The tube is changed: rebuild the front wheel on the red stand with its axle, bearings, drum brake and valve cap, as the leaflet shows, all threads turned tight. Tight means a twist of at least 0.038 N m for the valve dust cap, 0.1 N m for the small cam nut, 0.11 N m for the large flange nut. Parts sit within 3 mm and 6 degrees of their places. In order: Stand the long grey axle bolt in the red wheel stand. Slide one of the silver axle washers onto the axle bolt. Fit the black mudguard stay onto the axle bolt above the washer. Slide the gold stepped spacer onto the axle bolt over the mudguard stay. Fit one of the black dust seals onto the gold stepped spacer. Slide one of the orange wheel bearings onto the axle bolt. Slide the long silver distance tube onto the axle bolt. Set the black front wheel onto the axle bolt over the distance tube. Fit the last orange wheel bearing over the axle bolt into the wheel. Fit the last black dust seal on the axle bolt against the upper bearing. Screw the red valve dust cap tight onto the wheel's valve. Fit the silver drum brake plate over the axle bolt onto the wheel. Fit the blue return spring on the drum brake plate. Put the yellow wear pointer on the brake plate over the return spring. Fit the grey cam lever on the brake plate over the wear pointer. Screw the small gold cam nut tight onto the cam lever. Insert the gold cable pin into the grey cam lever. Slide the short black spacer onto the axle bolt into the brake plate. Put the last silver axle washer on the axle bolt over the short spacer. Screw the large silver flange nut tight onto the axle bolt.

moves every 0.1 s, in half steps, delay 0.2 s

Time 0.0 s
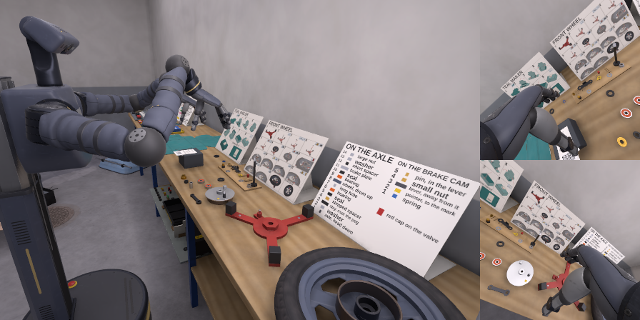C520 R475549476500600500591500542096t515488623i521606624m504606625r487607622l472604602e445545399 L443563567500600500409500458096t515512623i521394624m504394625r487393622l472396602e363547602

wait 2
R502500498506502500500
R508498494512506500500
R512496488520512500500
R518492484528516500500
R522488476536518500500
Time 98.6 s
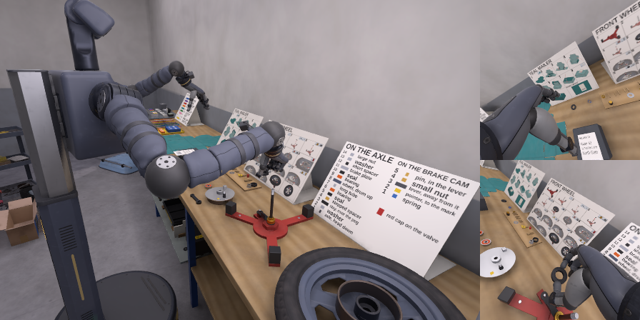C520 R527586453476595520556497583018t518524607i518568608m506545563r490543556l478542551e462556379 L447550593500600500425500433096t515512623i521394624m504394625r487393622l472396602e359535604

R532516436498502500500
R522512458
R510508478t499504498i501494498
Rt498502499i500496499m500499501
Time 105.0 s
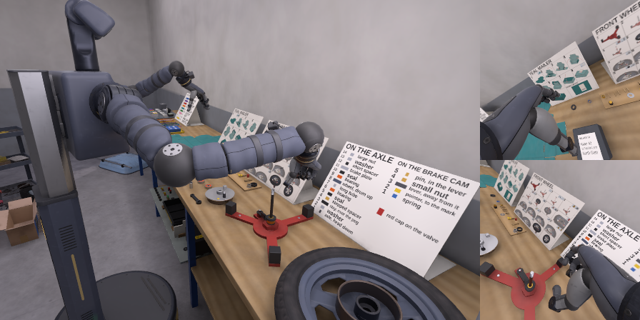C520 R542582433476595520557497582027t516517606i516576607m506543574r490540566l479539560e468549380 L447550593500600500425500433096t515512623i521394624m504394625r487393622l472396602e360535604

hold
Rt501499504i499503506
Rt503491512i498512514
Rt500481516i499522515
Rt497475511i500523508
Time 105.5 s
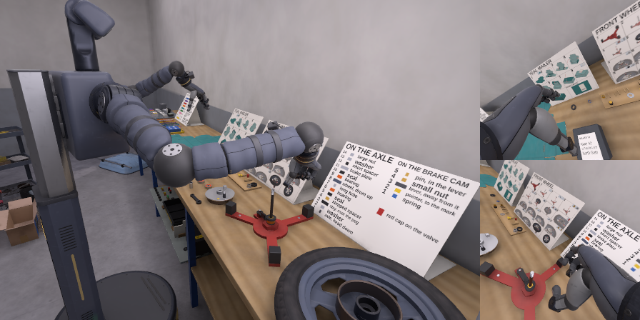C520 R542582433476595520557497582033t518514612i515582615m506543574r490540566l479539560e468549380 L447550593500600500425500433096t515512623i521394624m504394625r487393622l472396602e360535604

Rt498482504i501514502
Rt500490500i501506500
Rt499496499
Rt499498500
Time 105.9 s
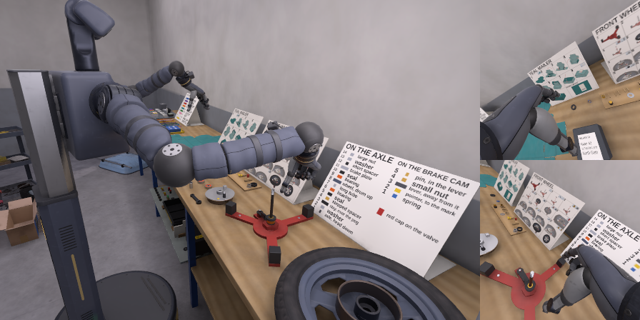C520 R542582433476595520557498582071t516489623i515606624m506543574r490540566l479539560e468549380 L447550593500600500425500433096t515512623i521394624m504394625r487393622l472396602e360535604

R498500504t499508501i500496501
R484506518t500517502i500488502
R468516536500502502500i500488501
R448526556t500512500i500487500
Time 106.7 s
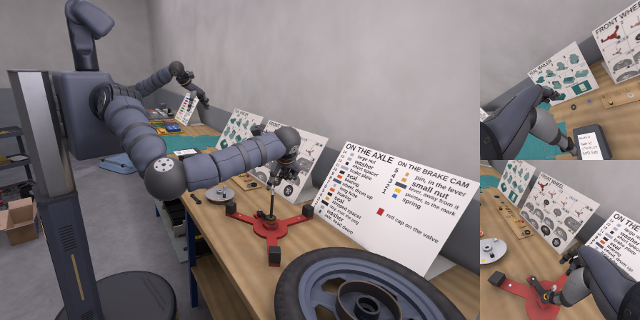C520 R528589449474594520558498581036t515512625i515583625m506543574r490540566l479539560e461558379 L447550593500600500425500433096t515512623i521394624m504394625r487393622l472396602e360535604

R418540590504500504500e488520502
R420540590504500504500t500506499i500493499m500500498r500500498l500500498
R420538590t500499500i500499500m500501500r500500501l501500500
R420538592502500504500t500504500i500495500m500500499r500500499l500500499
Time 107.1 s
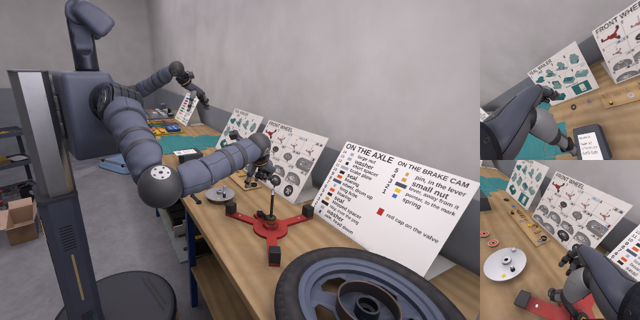C520 R507599472471593522558499582027t515517624i516575625m506543573r490540565l479539559e459562379 L447550593500600500425500433096t515512623i521394624m504394625r487393622l472396602e360535604

R420540592t500499500i500502500m500500501r500500501l500500501
R422540592502500504500e504556544
R420540590504502504500t500498500e494574556
R420540590e486580564
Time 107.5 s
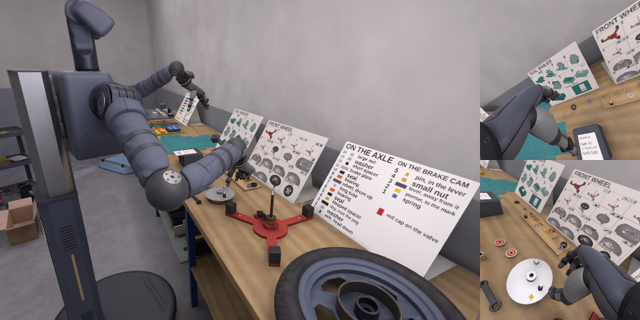C520 R492607489469592522558500582028t515517624i515576625m506543574r490540566l479539559e461569386 L447550593500600500425500433096t515512623i521394624m504394625r487393622l472396602e360535604

R422538590502500502500e480580572
R426536584502500504500
R434532574
R452524556
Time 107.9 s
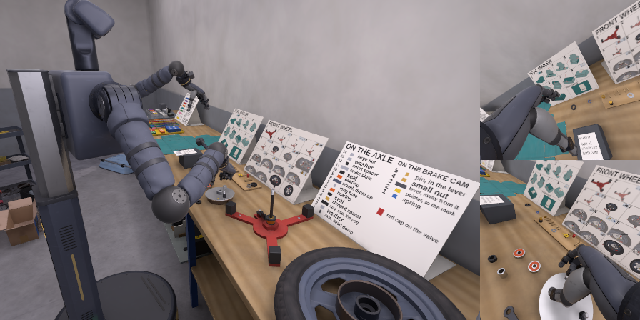C520 R474615509466591524558500581029t515516624i515577625m506543574r490540566l479539560e457586401 L447550593500600500425500433096t515512623i521394624m504394625r487393622l472396602e359535604

R468516536502500500500
R484508516
hold
R500500500
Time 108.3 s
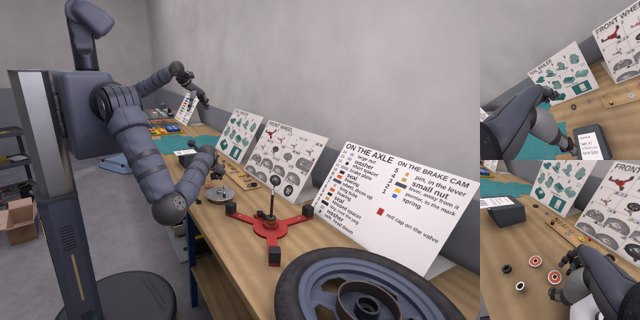C520 R467619518466591525558500581029t515516624i515577625m506543574r490540566l479539560e453593409 L447550593500600500425500433096t515512623i521394624m504394625r487393622l472396602e359535604

hold
R500502500
R504514506
R508528510498498502500
R506532508
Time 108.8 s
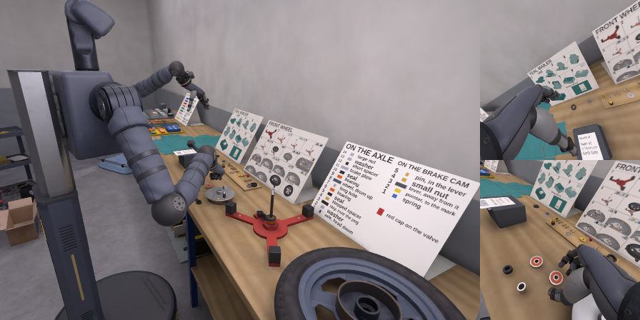C520 R467620518466591525558500581029t515516624i515577625m506543574r490540566l479539560e453593409 L447550593500600500425500433096t515512623i521394624m504394625r487393622l472396602e359535604

R502528504500500500500
R498518500
hold
hold
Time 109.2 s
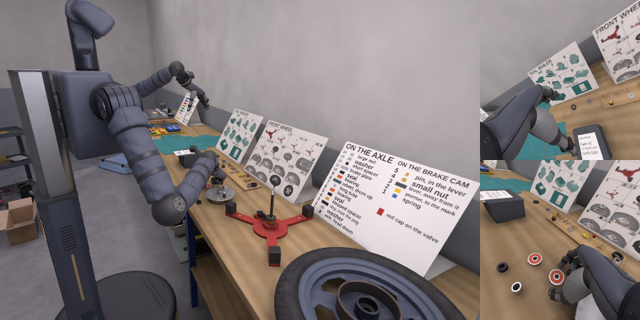C520 R468626519465591524558501582029t515516624i515577625m506543574r490540566l479539560e452594410 L447550593500600500425500433096t515512623i521394624m504394625r487393622l472396602e359535604

Rt500505500i500497500
Ri500496500
Rt500505500
Rt500504500i500496500
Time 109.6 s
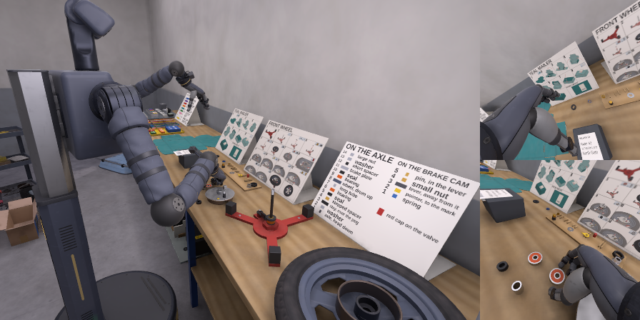C520 R468626519465591524558501582025t515519624i515575625m506543574r490540566l479539560e452594410 L447550593500600500425500433096t515512623i521394624m504394625r487393622l472396602e359535604

Rt500504500
Rt500504500i500497500
Rt500504500i500497500
Rt500504500
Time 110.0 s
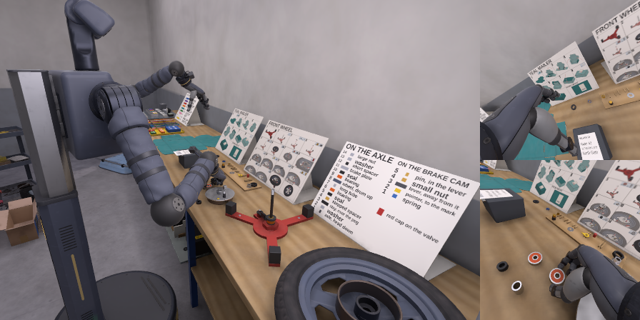C520 R468626519465591524558500582018t515524624i516571625m506543574r490540566l479539560e452594410 L447550593500600500425500433096t515512623i521394624m504394625r487393622l472396602e359535604

Rt500503499i500498500
Rt500508498i500493499m500500498r500501498l500500498
Rt500513497i501487497m500500497r500500497l501500497
Rt501513497m500500497r500500497
Rt501514497i502486497m500500497r500500497l501501497
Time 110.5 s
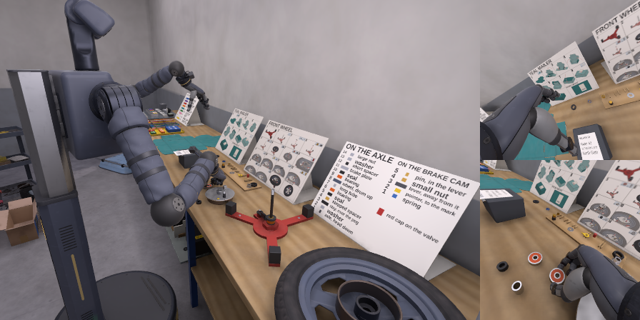C520 R468626519465591524558500582016t515526624i515570625m506544572r490540564l479539558e452594410 L447550593500600500425500433096t515512623i521394624m504394625r487393622l472396602e359535604

Rm500500497r500500497
Rm500500497r500500497l500500498
Rm500500497r500500497l500500498
hold
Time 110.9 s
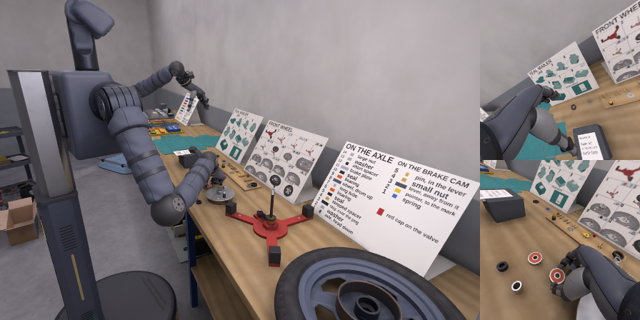C520 R468626519465591524558500582015t515526624i516570625m506544568r490540560l479540555e452594410 L447550593500600500425500433096t515512623i521394624m504394625r487393622l472396602e359535604

R500498500m500500497r500501497l500501498
R500484500
R504468496m500500497l500501498
R512462484m500501498r499501499
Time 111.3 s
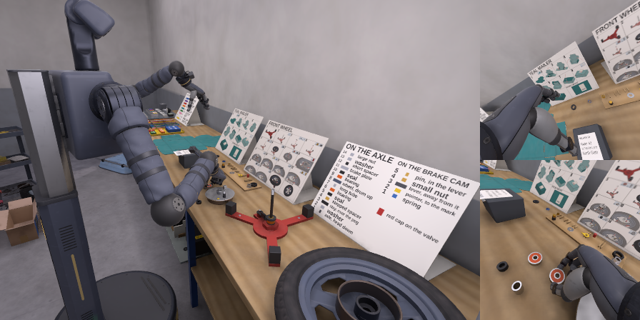C520 R468624519465591524558500582015t515526624i516570625m506544565r490541557l479540552e452594410 L447550593500600500425500433096t515512623i521394624m504394625r487393622l472396602e359535604

R524462468500502500500
R540456446500506500500
R554450428500508500500r500502499l500501500
R564446418500508500500
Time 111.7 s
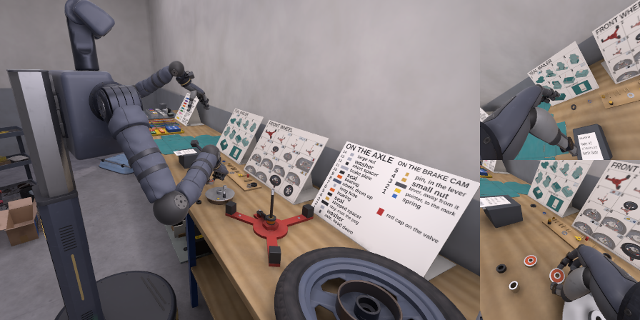C520 R475615510466591525560500580016t515526624i516570625m506545563r490542556l478541551e456589404 L447550593500600500425500433096t515512623i521394624m504394625r487393622l472396602e359535604

R568444414500508500500e516428426
R568442412500508500500e508426430
R566442412500510500500e500428436
R566440414500510500500e490440446
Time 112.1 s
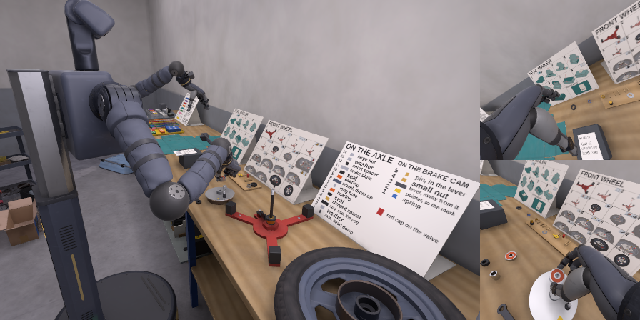C520 R490602491468591528566500576016t515526624i516570625m506545563r490543556l478542551e459573388 L447550593500600500425500433096t515512623i521394624m504394625r487393622l472396602e359535604

R568442414500508502500e484458460
R570444412500508502500e482476472
R570446410498510500500e482490482
R570452408498510500500
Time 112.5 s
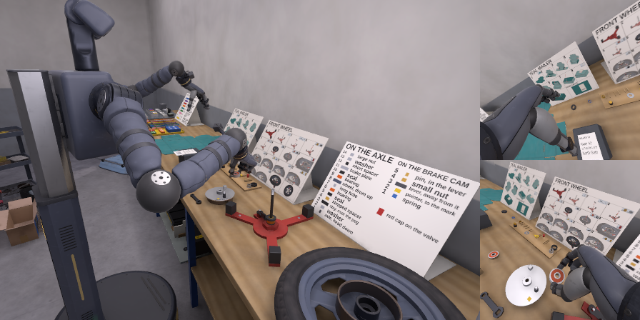C520 R505589473470590530571500571016t515526624i516570625m506545563r490543556l478542551e456563378 L447550593500600500425500433096t515512623i521394624m504394625r487393622l472396602e359535604

R572462406500508500500
R576478402498506500500
R576492402498506500500
R570506408500506500500
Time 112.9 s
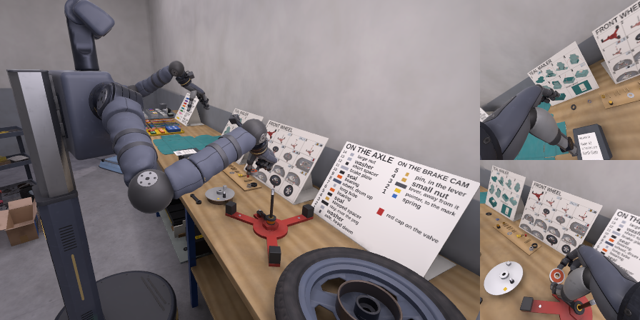C520 R519582455472591532574499567016t515526624i516570625m506545563r490543556l478542551e454563377 L447550593500600500425500433096t515512623i521394624m504394625r487393622l472396602e359535604

R562514420
R546514442498502500500
R528512462e510486498
R514508480498502500500
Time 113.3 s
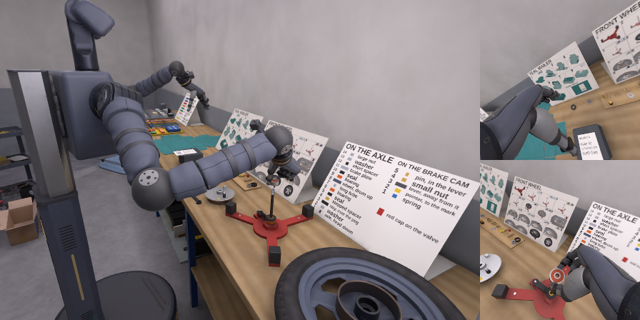C520 R532584438473590533576499565016t515526624i516570625m506545563r490543556l478542551e457562377 L447550593500600500425500433096t515512623i521394624m504394625r487393622l472396602e359535604

Rt502514497
hold
hold
hold
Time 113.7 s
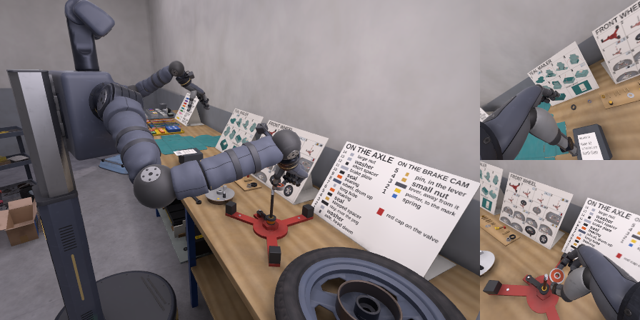C520 R534585435473591532577500564016t515526624i516570625m506545563r490543556l478542551e457560377 L447550593500600500425500433096t515512623i521394624m504394625r487393622l472396602e359535604

R488504514
R478506524
R480506522
R488504514
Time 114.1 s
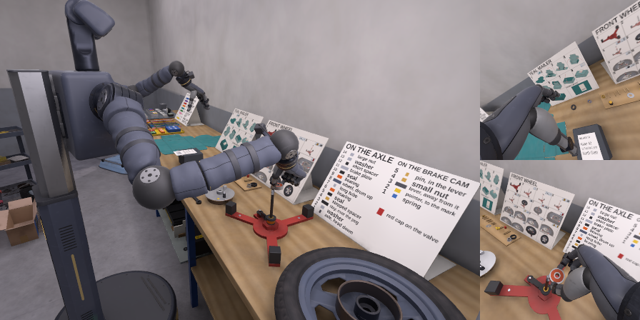C520 R532586438473591532577500564016t516526625i516570625m506545563r490543556l478542551e456562377 L447550593500600500425500433096t515512623i521394624m504394625r487393622l472396602e360535604

R494506508
R498508504
R498510502
R498510500
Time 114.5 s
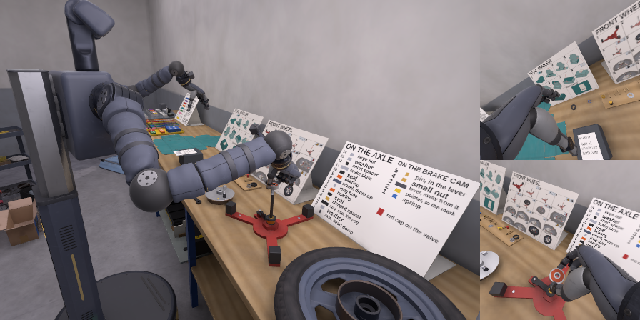C520 R530587440473591532577500564016t516526625i516570625m506545563r490543556l478542551e455563377 L447550593500600500425500433096t515512623i521394624m504394625r487393622l472396602e359535604

R500512500
R500516500
R500528500
R500540500
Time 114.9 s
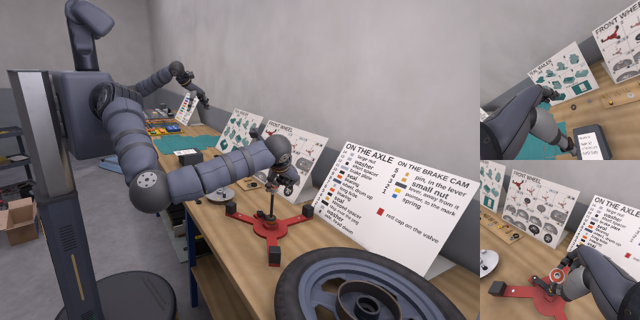C520 R530590440473591532577500564016t516526625i516570625m506545563r490543556l478542551e454564377 L447550593500600500425500433096t515512623i521394624m504394625r487393622l472396602e359535604

R500544500
R500546500
R500546500
R498546500
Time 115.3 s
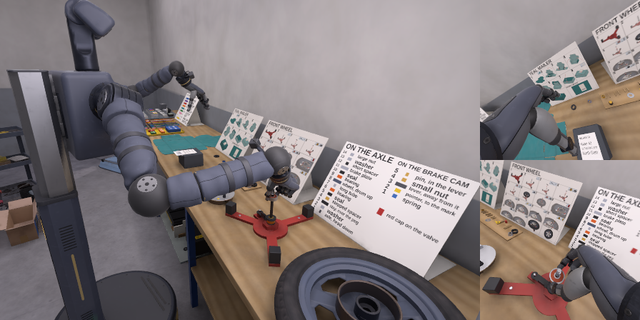C520 R530600440473591532577500564016t516526625i516570625m506545563r490543556l478542551e453567378 L447550593500600500425500433096t515512623i521394624m504394625r487393622l472396602e359535604

R500544500
R500542500
R500536500e496506504
R500526500
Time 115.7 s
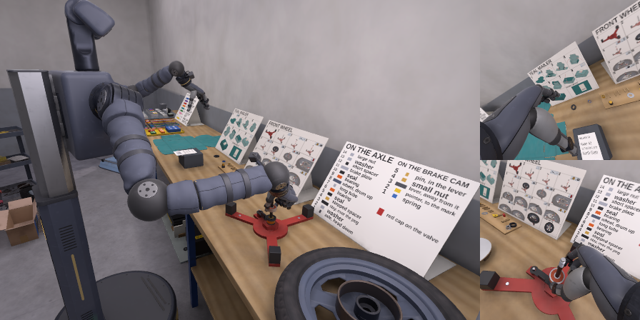C520 R530611440473591532577500564016t516526625i516570625m506545563r490543556l478542551e452571380 L447550593500600500425500433096t515512623i521394624m504394625r487393622l472396602e359535604

R498516500
R498512500
hold
R500502500
